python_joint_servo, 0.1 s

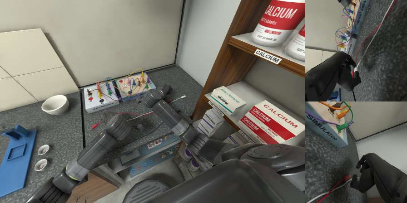R joints 24 13 -25 98 -38 -94 32, 514 -310 48, 2 -58 -81, 85 -41 32, 11, tips 17 28 106, 17 65 107, 7 43 74, -10 40 66, -22 40 59. L joints 34 11 -60 108 -15 -104 31, 440 62 32, 17 48 -86, -98 21 -7, 2, tips 17 -34 106, 18 -58 108, 6 -45 63, -11 -43 56, -22 -42 51. Torso joints 381. Base. Camera 66 -30 572, 62 -25 -74, -37 -93 0
right.servo_j([0.423, 0.235, -0.433, 1.707, -0.671, -1.637, 0.559])
right.gripper.move(0.011)
right.move_thumb(0.017, 0.028, 0.106)
right.move_index(0.017, 0.065, 0.107)
right.move_middle(0.007, 0.043, 0.074)
right.move_ring(-0.010, 0.040, 0.066)
right.move_little(-0.022, 0.040, 0.059)
left.servo_j([0.590, 0.190, -1.048, 1.888, -0.257, -1.823, 0.546])
left.gripper.move(0.002)
left.move_thumb(0.017, -0.034, 0.106)
left.move_index(0.018, -0.058, 0.108)
left.move_middle(0.006, -0.045, 0.063)
left.move_ring(-0.011, -0.043, 0.056)
left.move_little(-0.022, -0.042, 0.051)
torso.move(0.381)
base.move(0.000, 0.000, 0.000)

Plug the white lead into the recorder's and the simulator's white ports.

right.servo_j([0.461, 0.243, -0.452, 1.652, -0.643, -1.684, 0.431])
right.move_thumb(0.018, 0.028, 0.106)
left.gripper.move(0.000)
left.move_thumb(0.019, -0.038, 0.104)
left.move_index(0.019, -0.055, 0.106)
left.move_middle(0.007, -0.044, 0.063)
left.move_ring(-0.010, -0.043, 0.056)
